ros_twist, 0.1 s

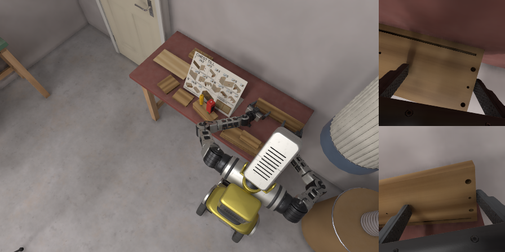R 627 -51 62, 95 11 -30, 10 -99 -5, 110. L 637 183 64, 93 -22 -31, 21 98 -5, 110. Base. Camera -346 71 1580, 34 26 -90, 58 -81 -2

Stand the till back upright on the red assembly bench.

right_twist: {linear: {x: 0.000, y: 0.000, z: 0.000}, angular: {x: 0.00, y: 0.00, z: 0.00}}
right_gripper: {position: 0.110}
left_twist: {linear: {x: 0.000, y: 0.000, z: 0.000}, angular: {x: 0.00, y: 0.00, z: 0.00}}
left_gripper: {position: 0.110}
cmd_vel: {linear: {x: 0.000, y: 0.000}, angular: {z: 0.00}}
